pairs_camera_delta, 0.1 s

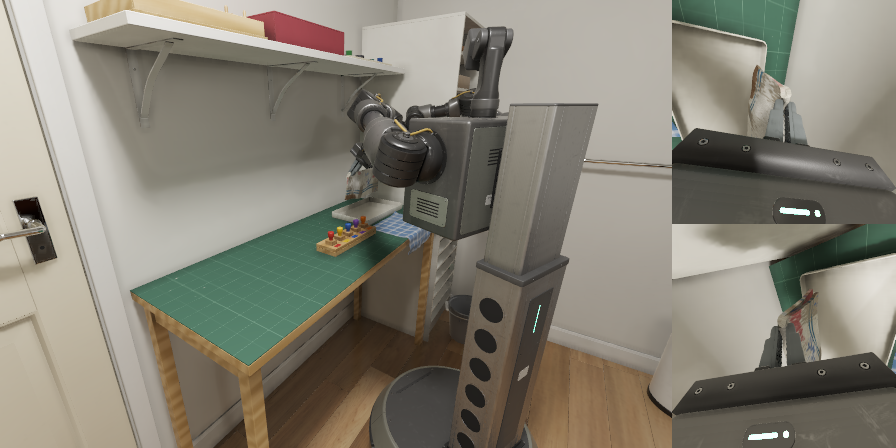R 207 -286 1585, -47 62 63, 62 74 -26, 8. L 72 -228 1425, -47 62 63, -62 -74 26, 5. Base. Camera 1263, 0 -94 -34

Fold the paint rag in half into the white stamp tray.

R: position x=+0 y=+0 z=+1 rotation rx=-0.1 ry=+0.0 rz=+0.1 grip=-1 | L: position x=+0 y=+0 z=+1 rotation rx=-0.1 ry=+0.0 rz=+0.0 grip=+2 | base forward=+0 left=+0 turn_left=+0.0
